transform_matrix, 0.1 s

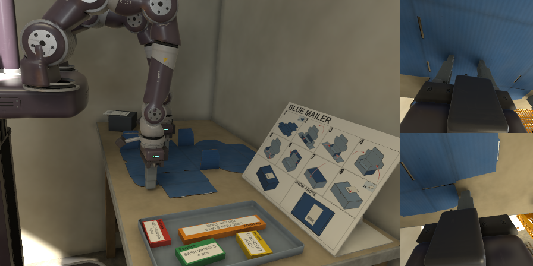R 312 -236 819, -1 1 -100, 0 -100 -1, 0. L 413 20 815, 0 0 -100, 0 -100 0, 58. Base. Camera 119 -1038 1235, 37 88 -29, 93 -37 8
right matrix: 1.000 0.000 -0.007 0.312 0.000 -1.000 0.007 -0.236 -0.007 -0.007 -1.000 0.819; gripper: 0.000
left matrix: 1.000 -0.002 0.001 0.413 -0.002 -1.000 0.000 0.020 0.001 0.000 -1.000 0.815; gripper: 0.058
base: 0.000 0.000 0.000

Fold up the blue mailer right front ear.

right matrix: 1.000 0.000 -0.007 0.312 0.000 -1.000 0.002 -0.235 -0.007 -0.002 -1.000 0.815
left matrix: 1.000 -0.004 0.000 0.412 -0.004 -1.000 -0.001 0.021 0.000 0.001 -1.000 0.806
